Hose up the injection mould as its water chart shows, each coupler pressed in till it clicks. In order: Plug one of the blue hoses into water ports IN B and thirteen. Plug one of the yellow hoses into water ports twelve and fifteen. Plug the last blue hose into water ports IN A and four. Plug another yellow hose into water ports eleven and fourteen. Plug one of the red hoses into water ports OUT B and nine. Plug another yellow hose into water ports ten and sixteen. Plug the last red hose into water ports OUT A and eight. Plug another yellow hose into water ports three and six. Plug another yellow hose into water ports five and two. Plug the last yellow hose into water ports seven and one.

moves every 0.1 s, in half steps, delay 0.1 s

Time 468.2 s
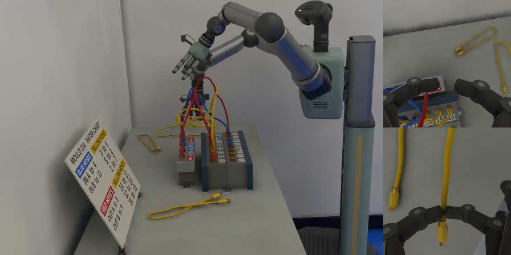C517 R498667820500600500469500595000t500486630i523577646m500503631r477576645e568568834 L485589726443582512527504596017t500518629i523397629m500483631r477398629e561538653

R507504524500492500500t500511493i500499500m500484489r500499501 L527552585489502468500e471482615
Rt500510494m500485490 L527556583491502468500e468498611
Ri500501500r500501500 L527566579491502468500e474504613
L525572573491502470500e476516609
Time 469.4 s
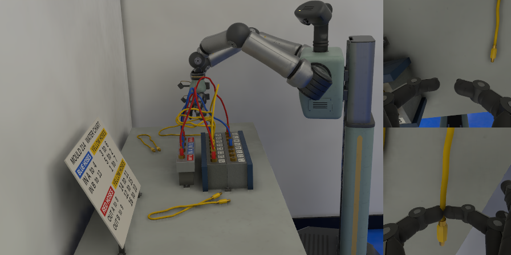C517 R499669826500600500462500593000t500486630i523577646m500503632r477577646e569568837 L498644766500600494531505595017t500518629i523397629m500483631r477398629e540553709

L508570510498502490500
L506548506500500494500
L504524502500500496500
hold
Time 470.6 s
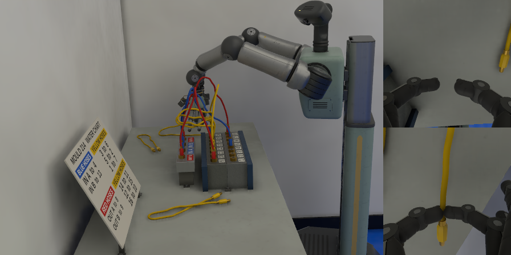C517 R499669826500600500462501593000t500486630i523577646m500503632r477577646e569568837 L499661769509599492532505595017t500518629i523397629m500483631r477398629e536564715

hold
R502470498
R502446500494500500500
R502446500478500501500t500511493m500483488
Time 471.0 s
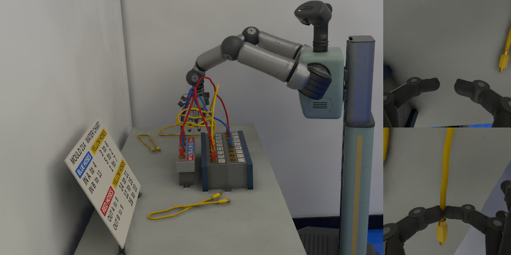C517 R498665826500600499462501593000t500486630i523577646m500503632r477577646e570567837 L499662769509599492532505595017t500518629i523397629m500483631r477398629e536564715

R502462504462500500500m500484489 L502498502
R502476508454500500500m500483488 L503500522502494504500
R502486506456500500500 L504500542504490510500
R502490502464500499500 L504498556506488512500
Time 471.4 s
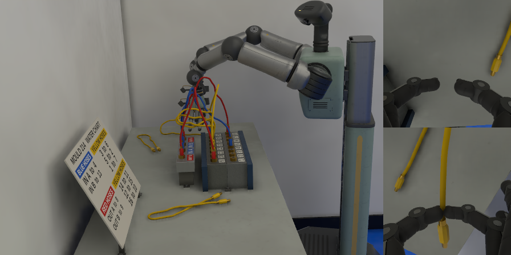C517 R499658826501596472462526589000t500486630i523577646m500503631r477577646e574567845 L499662772507600493529505595017t500518629i523397629m500483631r477398629e536564716

R502492500472500499500m500484489 L504498558509484514500
R502494498484500501500 L504498546510484512500
L501498530508488510500
R502496496 L501498514
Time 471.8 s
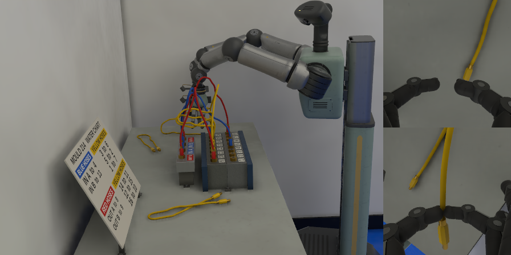C517 R499657826501590456462541583000t500486630i523577646m500503631r477577646e576571851 L499662784498600499519501598017t500518629i523397629m500483631r477398629e537566720

L502498502502498502500
L502498498
hold
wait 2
L504498496
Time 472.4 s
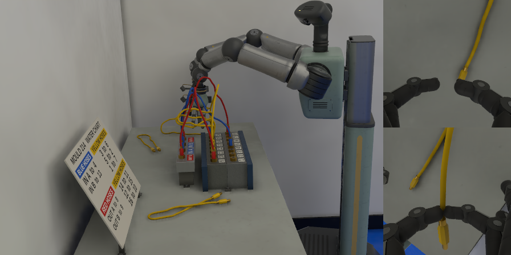C517 R498656826501590456462541583000t500486630i523577646m500503631r477577646e576571851 L499662785497600500517500599017t500518629i523397629m500483631r477398629e537566721

R504498496
hold
hold
hold
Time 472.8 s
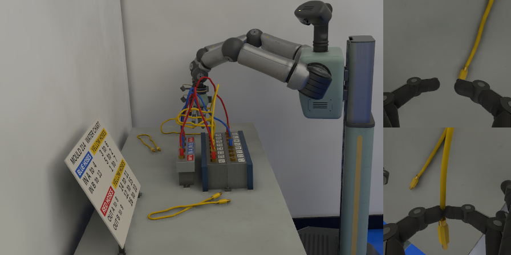C517 R499656826501590456462541583000t500486630i523577646m500503631r477577646e576571851 L500662785497600500517500599017t500518629i523397629m500483631r477398629e537566720

L504512512500508500500
L507526528500518500500
R502498498 L510536540500524500500
L508540542500524502500
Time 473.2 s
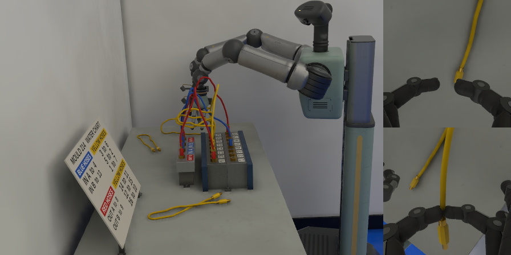C517 R499656826501590456462541583000t500486630i523577646m500503631r477577646e576571851 L500665789497600500526500597017t500518629i523397629m500483631r477398629e538568724

L507542532502518502500
L505544518502512500500
L502544506
L502546500e492546510
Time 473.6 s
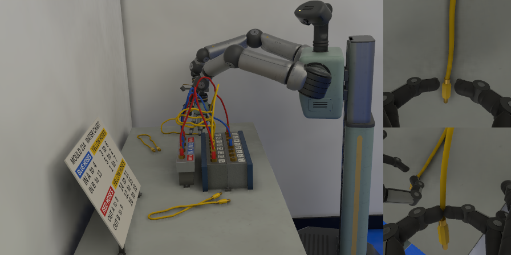C517 R499656826501590456462541583000t500486630i523577646m500503631r477577646e576571851 L501675796497600501537500593017t500518629i523397629m500483631r477398629e539575731

L502544498e490550506
L502538496
L502520496
Lt500498501m500501501
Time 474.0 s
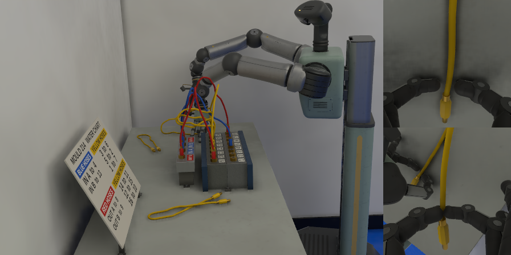C517 R499656826501590456462541583000t500486630i523577646m500503631r477577646e576571851 L501683796497600502537500593016t500518628i523397629m500484629r477397629e537583732

Lt500495501m500504501
hold
Lm500504501
Lt500498501m500503501
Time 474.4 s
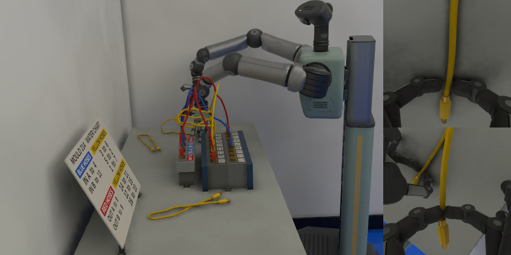C517 R499656826501590456462541583000t500486630i523577646m500503631r477577646e576571851 L501683796497600502537500593008t500514628i523397629m500488629r477397629e537583732

Lt500498501m500503501
Lt500498501m500503501
Lt500497501m500503501
Lm500504501
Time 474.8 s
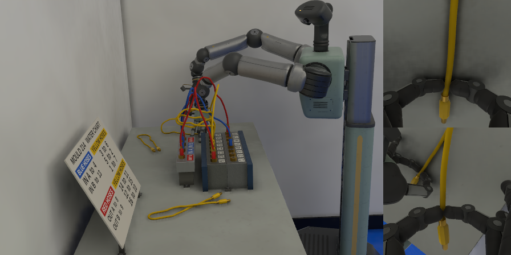C517 R499656826501590456462541583000t500486630i523577646m500503631r477577646e576571851 L501683796497600502537500593005t500512628i523397629m500490629r477397629e537583732

Lt500497501
Lt500500501m500502500r500501501
Lt500498499i500503502m500505498r500503503
Lt500496498i500506505m500508496r500507506
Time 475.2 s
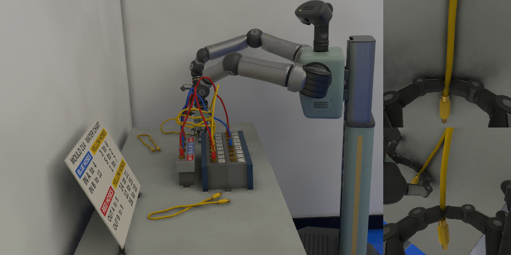C517 R499656826501590456462541583000t500486630i523577646m500503631r477577646e576571851 L501683796497600502537500593004t500512628i523397629m500490630r477397629e537583732

Li500506505r500508506
Li500506505r500508506
Li500506505r500506505
Li500506505r500506505
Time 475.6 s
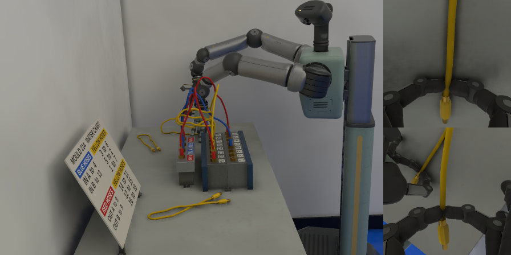C517 R499656826501590456462541583000t500486630i523577646m500503631r477577646e576571851 L501683796496600501537501593003t500511627i523400632m500491629r477399631e538583733

Li500506505
hold
R502496498502500500500 L504504498t500495498i500507505m500509496
R502486500510504500500 L504480496502500500500t500489494i500508506m500517489r500506505
R504474500520508501500 L502450494t500484490i500507505m500525482r500506505
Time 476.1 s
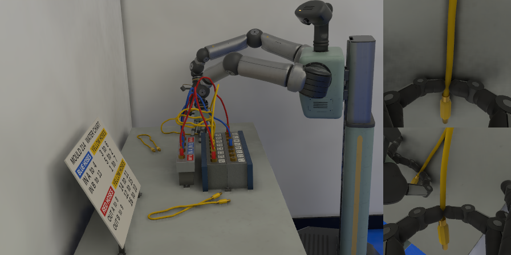C517 R499656826501590456462541583000t500486630i523577646m500503631r477577646e576571851 L501683796496600500537501593003t500511628i523401633m500491629r477400631e538583733

R508462502530512501500m500483488 L500412490502498502500t500484489i500507505m500525481r500506505
R510452504536516501500 L499390484502496502500t500484489i500507504r500507505
R508448510538518502500t500513492m500481486 L497380478500496504500i500507504m500524482r500507505
R509448514538520504500t500515490m500478483 L497380476i500506504r500504503
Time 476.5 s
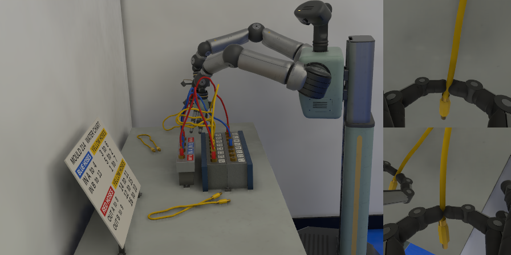C517 R499649828497597475470523593000t500486630i523577646m500503631r477577646e578562848 L500667794495600501536501593000t500510627i523411639m500493628r477407637e539572729

R511442516532524507500t500517488m500476480 L493382478500496504500i500507504r500503502
R513430514522528509500t500518487m500474478 L491380482502494508500t500484489i500505502r500501501
R516416507512532512500t500520486m500472475 L491380486502494512500i500502501
R518412501505534514500t500517488i500499500m500476480r500499500 L492386492505494514500i500502501e540438492
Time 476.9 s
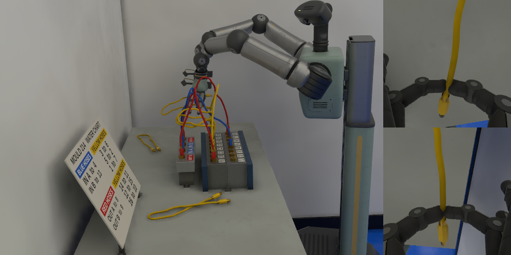C517 R501637831490600499487500599000t500487630i523577646m500503631r477577646e583551844 L498641790490600501533502594000t500510628i523419644m500493629r477412641e543557724

R520426501503534528500t500514490m500479484 L492408494509494526500i500503501
R520444505506532542500t500511493i500498500m500484489r500498501 L492434490514496539500i500502501r500499499
R520458505508528552500t500510494i500499500r500499500 L491456486518496549500i500501500
R516466501508522556500i500501500m500484489r500501500 L491468484518496553500i500501500
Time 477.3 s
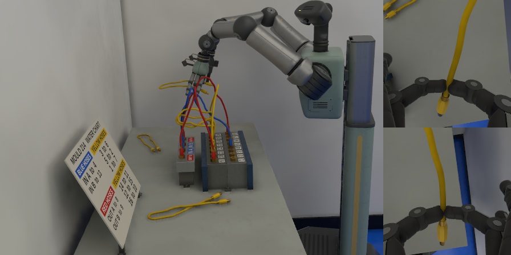C517 R505621833470595507513497599000t500487630i523576646m500503632r477576646e596545852 L496621789471595507529502596000t500509628i523422645m500493629r477413641e549544715

R506454496508514556500 L487456480518498553500
R496434490508508552500 L483436477518500549500
R489422486510504544500i500501500e532486505 L481420473516500543500
R483414483512502540500e524482495 L479414469514500539500e516478459
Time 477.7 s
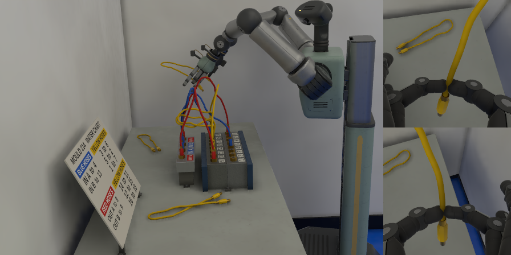C517 R505610833437576517526500597000t500486630i523577646m500503632r477577646e610545863 L492611786437576517527501596000t500509628i523423645m500493629r477416643e551537702

R481412483512500540500e518484493 L479414469512500540500
R481412485512500540500e514486493 L477414471512498540500
R481412487512500540500t500512493m500483488r500501499e510486494 L477412473511498538500
R481414485511500538500t500511493 L479414473511500538500
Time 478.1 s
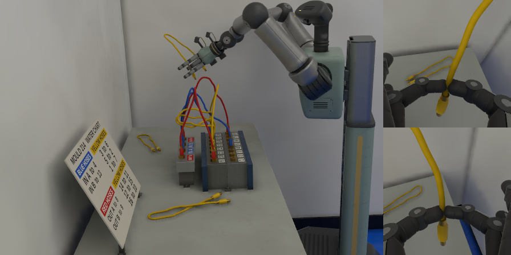C517 R501591830418552523526500596000t500486630i523578646m500503632r477577646e615541861 L487591780418552523527500596000t500510628i523423645m500493629r477416643e556531693

R483420485509500536500t500512492m500481486 L479420473509500536500
R485428487509500532500m500482487r500499500 L481430477509500532500
R490444490507500524500m500481486r500499500 L485446483507500524500m500525482
R492462492505500518500t500514491m500479484 L491462486505500518500
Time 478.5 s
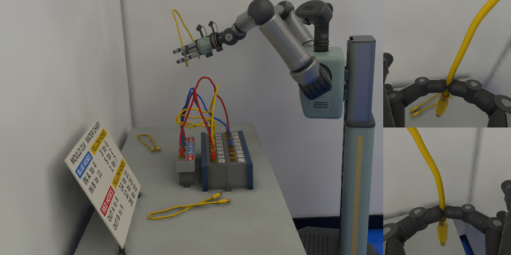C517 R497574828407528525526500596000t500487630i523578646m500503632r477577645e616539860 L482574775407528526527500596000t500510628i523423645m500493629r477416643e560528687

R496480494m500480485 L498480492
Rt500511493m500484489r500500501 L502492498502500504500t500483488m500525481
R504498498500500502500
R504498500
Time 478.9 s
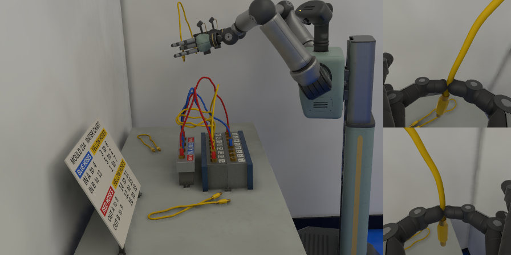C517 R495569827405520526526500596000t500487630i523578646m500503632r477577645e615538859 L480568773405519526527500596000t500510628i523423645m500493629r477416643e561527685

hold
Rr500500499
Rr500501499
B497503500
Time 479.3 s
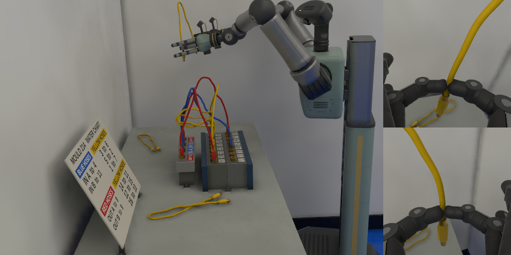C517 R495568827405519526526500596000t500487630i523578646m500503632r477576646e615539860 L480569773405519526527500596000t500510628i523423645m500493629r477416643e561527685

Ri500500499 B491507501
B485513501
B479518502
B473524502
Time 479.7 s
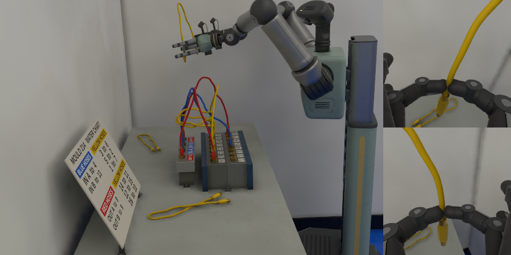C517 R497569824405519526526501596000t500487630i523577645m500503632r477577645e618539856 L482569770405519526527501596000t500510628i523423645m500493629r477416643e563527681

L502498492 B468528502
B463532503
B458536503
B455539503
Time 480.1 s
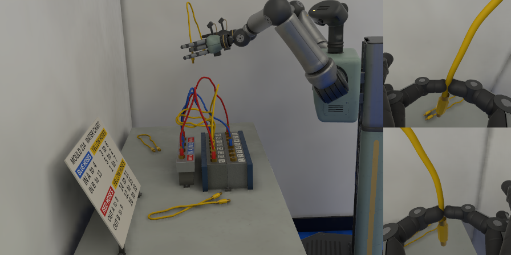C517 R507569807405519525526500597000t500487630i523578645m500503632r477577645e627539841 L492569753405519525526500597000t500510628i523423645m500493629r477416643e574527666

B451542504
B449543504
B448545504
B447545504
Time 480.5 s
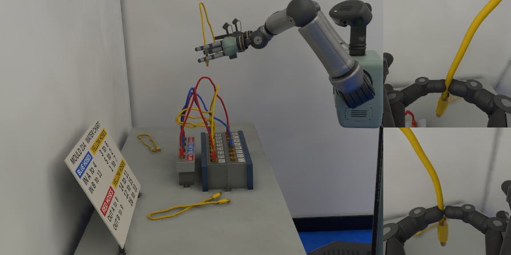C517 R522569783405519524525500597000t500487630i523578645m500503632r477577645e641539818 L508569728405519524525500597000t500510628i523423645m500493629r477416643e590527642

B446547504
B447546504
B447545504
B450542504
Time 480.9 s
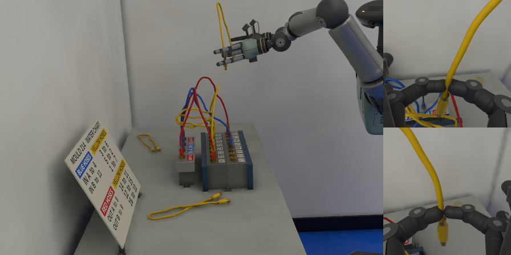C517 R538569756405519523523500597000t500487630i523578645m500503632r477577645e657539792 L525569701405519523524500597000t500510628i523423645m500493629r477416643e608528616

B453541504
B456539504
B460535503
B465530503
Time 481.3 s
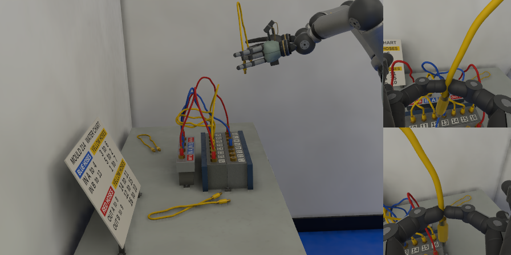C517 R553569731404519522522500597000t500487630i523578645m500503632r477577645e672539769 L541569677404519522523500597000t500510628i523423645m500493629r477416643e625528593

B469526502
B475521502
B481517502
B487512501
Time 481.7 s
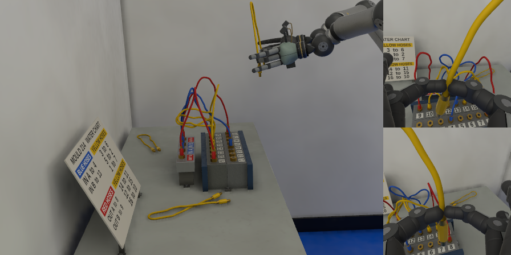C517 R564568715404519521522500598000t500487630i523578645m500503632r477577645e681539755 L552568661404519522522500598000t500510628i523423645m500493629r477416643e636528578

B493506500
hold
hold
hold
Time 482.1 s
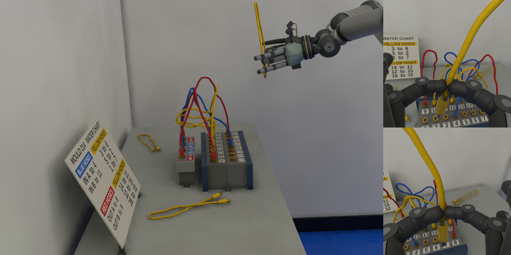C517 R566568711404519521521500598000t500487630i523578645m500503632r477577645e684539750 L554569656404519521522500598000t500510628i523423645m500493629r477416643e639528574

hold
hold
hold
hold
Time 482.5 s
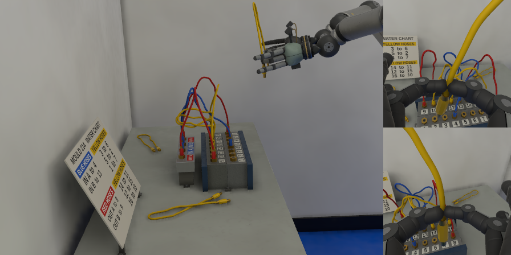C517 R566569712404519521521500598000t500487630i523578645m500503632r477577645e684539751 L554569657404519521522500598000t500510628i523423645m500493629r477416643e639528574

hold
hold
hold
hold
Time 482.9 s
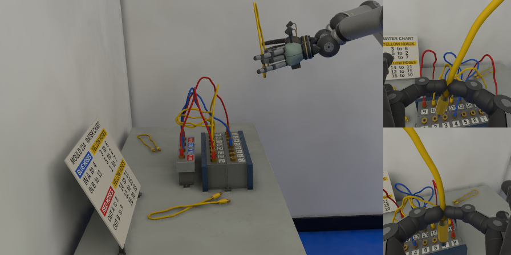C517 R566569712404519521521500598000t500487630i523578645m500503632r477577645e684539751 L554569657404519521522500598000t500510628i523423645m500493629r477416643e639528574

R504516498500502502500 L492526502500500502500
R504538498502502504500 L478556509500498504500
R500558498502504506500 L463586515502498506500
R500570500502506508500 L455604520502498508500
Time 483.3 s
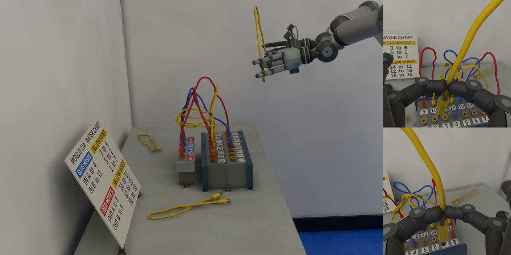C517 R567572712404518522522500598000t500487630i523578645m500503632r477577645e682540751 L552574658404518521521501598000t500510628i523423645m500493629r477416643e636530577

R502576498502506508500e453514484 L451614520502498508500e445558564
R502576496502504508500e449516480 L453614520502498508500e442568562
R502578496502504508500 L453614518502498508500e432592547
R500578498502506508500 L453614518502498508500e431606531
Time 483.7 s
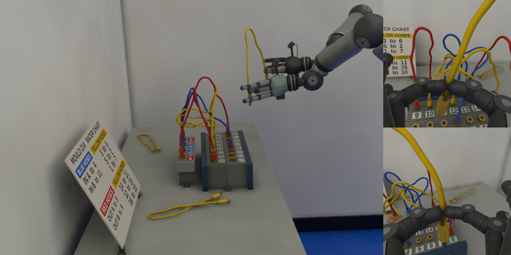C517 R566589712404512526526500597000t500487630i523578645m500503632r477577645e673543748 L541598663403512519520500598000t500509628i523423645m500493629r477416643e623542589

R492572498 L453600516502498506500e447594522
R484564503500504504500 L456586512e467572525
R474560507e460548506 L458572512500500504500e475560519
R466560511e472540507 L458562512e478558511
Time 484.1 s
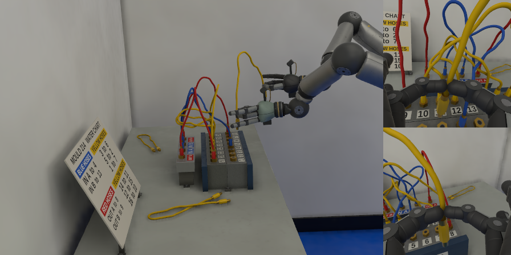C517 R563605713405508529529500596000t500487630i523578645m500503632r477577645e661550743 L530621666402508518518500598000t500509628i523423645m500493629r477416643e612562595

R467552513m500483488e480518493 L460554508e482550507
R472538507t500513491m500480485e483506487 L468540503e490534512
R486518501t500515490m500478482e490502490 L484518499
Rt500517488m500475479e496500494
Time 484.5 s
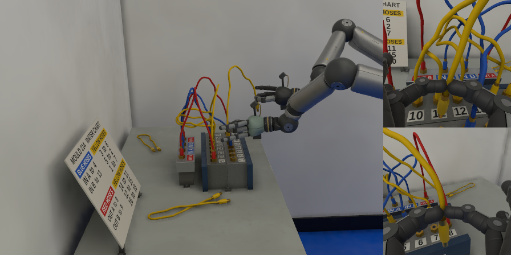C517 R556617715405507530530500595000t500487630i523578645m500503632r477577645e656556743 L521633669402507518518500598000t500509628i523423645m500493629r477416643e608572597

R504496498t500516489i500499501m500476481
Rt500513492i500497502m500481486r500497501
Rt500511494i500498501m500484489r500498501
Ri500499500r500499500
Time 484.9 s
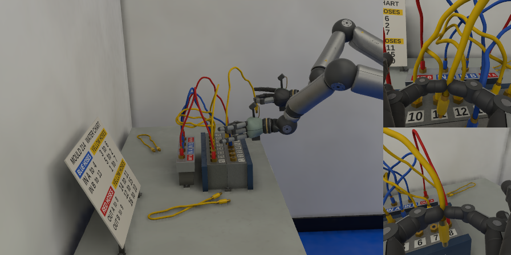C517 R555617715405507530530500596000t500487630i523577645m500503632r477577645e656556743 L521634669402507518518500598000t500509628i523423645m500493629r477416643e608573598

Rt500511493i500501500r500501500
R504498498500500502500
Ri500501500
hold
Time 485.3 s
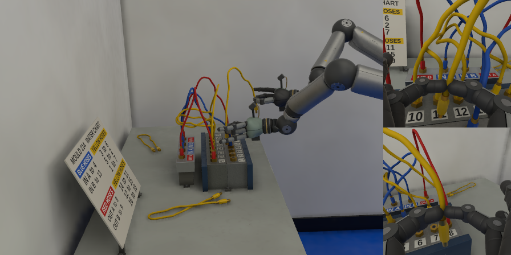C517 R555617715405507529530500596000t500486630i523577646m500503632r477577646e656555743 L521634669402507518518500598000t500509628i523423645m500493629r477416643e608572598

hold
Rr500501500 L508504500
L518510499
L524514501
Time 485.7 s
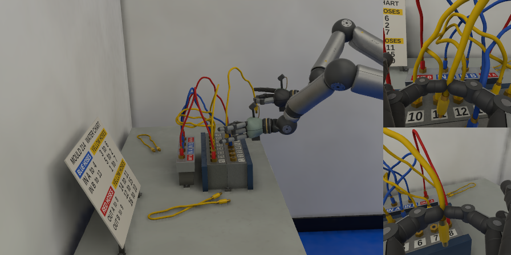C517 R555617715405507529530500596000t500486630i523577646m500503632r477577646e656555743 L521634669402507518518500598000t500509628i523423645m500493629r477416643e608573598

L522512499
Rr500500499 L516508499
hold
hold
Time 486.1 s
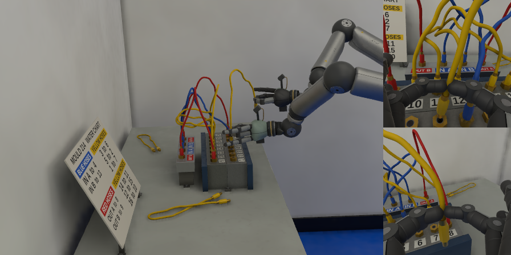C517 R555617715405507529530500596000t500486630i523577646m500503632r477578645e656555743 L525637669402507518518500598000t500509628i523423645m500493629r477416643e607575598

hold
L502498498
hold
Rr500500501 L502500498
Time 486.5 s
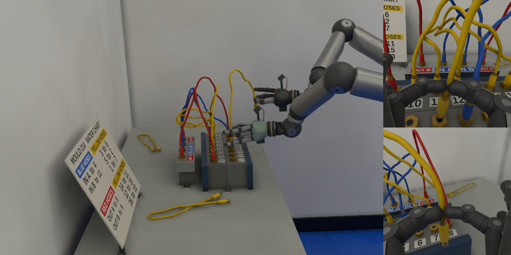C517 R555617715405507529530500596000t500486630i523577646m500503632r477578645e656555743 L525637669402507518518500598000t500509628i523423645m500493629r477416643e607575598

L504506496
L504510496
Rr500499500 L500510498
L496510500
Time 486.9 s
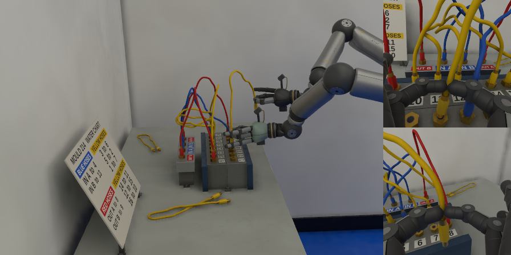C517 R555617715405507529530500596000t500486630i523577646m500503632r477578645e656555743 L525639669402507518518500598000t500509628i523423645m500493629r477416643e607576598

L496512498
L500512494
L504512490
L506510490
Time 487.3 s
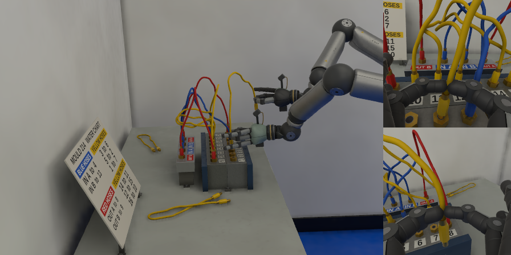C517 R555617716405507529530500596000t500486630i523577646m500503632r477577645e656555743 L524641669402507518518500598000t500509628i523423645m500493629r477416643e607577599

L504508492
hold
hold
hold
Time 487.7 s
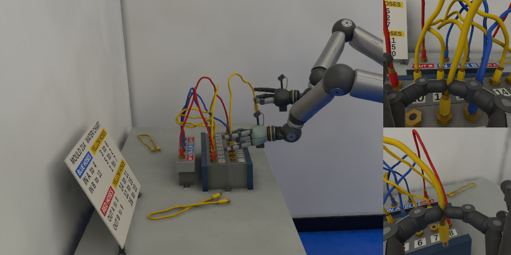C517 R555617715405507529530500596000t500486630i523577646m500503632r477578645e656555743 L525641668402507518518500598000t500509628i523423645m500493629r477416643e607577598

L502506498
L504512498
L504520500
L504526500
L502532498
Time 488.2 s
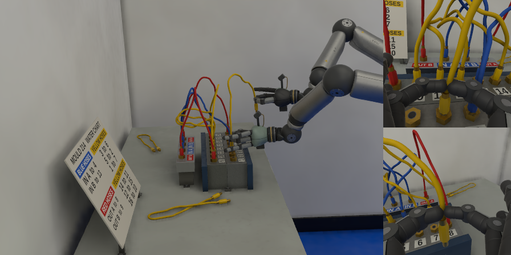C517 R556617715405507529530500596000t500486630i523577646m500503632r477578645e656555743 L525642668402506518518500598000t500509628i523423645m500493629r477416643e607577599

L502536496
L502540496
L504534498
L504534498
